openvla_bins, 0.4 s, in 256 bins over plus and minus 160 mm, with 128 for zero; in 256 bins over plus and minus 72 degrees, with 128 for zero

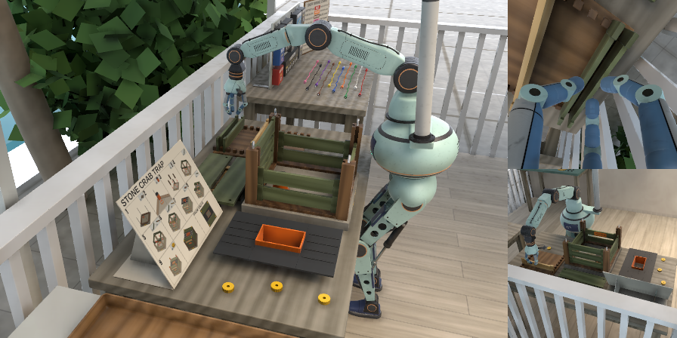R -89 -255 2117, -8 87 49, -96 -20 20, 23, tips 0 -20 147, 17 10 146, -17 10 147. Base. Camera 951, 3 -88 -47

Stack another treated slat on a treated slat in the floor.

124 152 196 129 127 130 43 128 128 128 128 128 128 128 128 128 128 128 128
